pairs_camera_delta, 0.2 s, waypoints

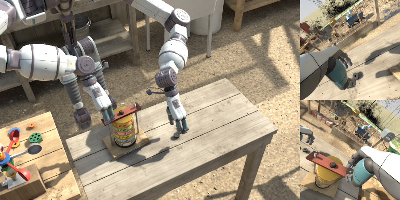R -197 72 1454, 6 69 72, 46 62 -63, 21, tips 22 40 152, 34 79 153, 9 82 154. L 129 132 1597, 5 71 70, -50 -59 63, 50, tips 22 -23 153, 33 -94 155, 9 -93 154. Base. Camera 2088, -5 -70 -71

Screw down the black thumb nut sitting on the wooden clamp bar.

R: position x=+2 y=+1 z=+1 rotation rx=+1.7 ry=+31.2 rz=+32.9 grip=-14 thumb thumb_x=+4 thumb_y=+30 thumb_z=-12 index index_x=-3 index_y=-15 index_z=-5 middle middle_x=-1 middle_y=-19 middle_z=-8 | L: position x=-1 y=-1 z=-1 rotation rx=-0.3 ry=+0.3 rz=+0.0 grip=-1 thumb thumb_x=+0 thumb_y=+0 thumb_z=+0 index index_x=+0 index_y=+0 index_z=+0 middle middle_x=+0 middle_y=+0 middle_z=+0 | base forward=+0 left=+0 turn_left=+0.0
